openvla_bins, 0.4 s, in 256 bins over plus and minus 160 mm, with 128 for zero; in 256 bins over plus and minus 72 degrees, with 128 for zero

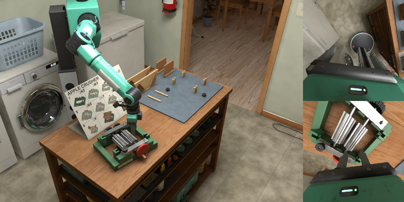R -93 150 1532, 0 82 57, 11 -57 82, 38. L -228 -748 2290, 0 82 58, 22 56 -80, 110. Base. Camera 1138, 0 -82 -58

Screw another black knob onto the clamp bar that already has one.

158 87 196 128 97 107 109 128 128 128 128 128 128 255 128 128 128
